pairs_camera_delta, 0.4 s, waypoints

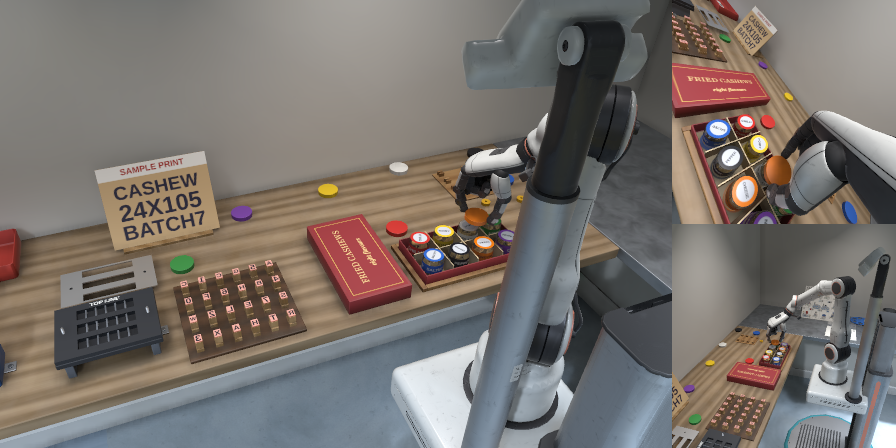R 338 -30 1362, -1 77 63, -78 -40 48, 31, tips 21 30 177, 21 102 178, 9 62 97, -14 58 86, -30 57 78. Camera 914, 1 -79 -61

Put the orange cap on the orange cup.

position x=+13 y=+46 z=-31 rotation rx=-1.2 ry=-0.1 rz=-0.2 grip=-15 thumb thumb_x=+0 thumb_y=+6 thumb_z=-1 index index_x=+1 index_y=-5 index_z=-1 middle middle_x=+0 middle_y=+0 middle_z=+0 ring ring_x=+0 ring_y=+0 ring_z=+0 little little_x=+1 little_y=+0 little_z=+0
